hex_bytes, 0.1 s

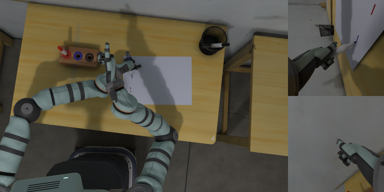R -177 1035 231, -87 -19 45, 44 11 89, 0, tips 46 84 65, 19 40 48, 4 38 45. L -75 1355 292, -5 69 72, -96 16 -22, 0, tips 54 -81 66, 19 -35 50, 4 -37 46. Base. Camera 1398, 0 100 9, 100 0 0

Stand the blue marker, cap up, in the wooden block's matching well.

800800800800800800FFF8008008008008008008008008007CE7FA824800800800FFF8008008008008008007FC7EA809800800800
